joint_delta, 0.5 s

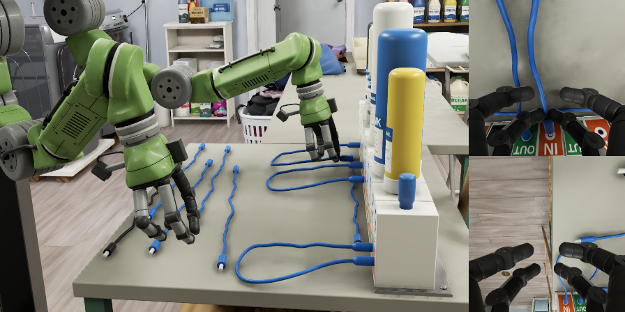R joints 33 -16 80 65 130 148 2, 478 -406 97, 30 0 -95, 0 100 0, 26, tips 18 -21 130, 18 21 130, -18 16 147, -18 -16 147. L joints -3 24 45 42 41 -119 -54, 683 157 39, 26 -4 -97, 13 99 0, 26, tips 18 21 131, 18 -21 130, -18 -9 144, -18 9 144. Torso joints 600. Base. Camera 709 -1188 463, -17 94 -29, 98 17 -4

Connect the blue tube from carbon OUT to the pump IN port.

R500500500500500500500499t500501500i500500501m500500500r500500500 L501538466477485528484499t500500500i500500500m500518491r500483491 B500500500
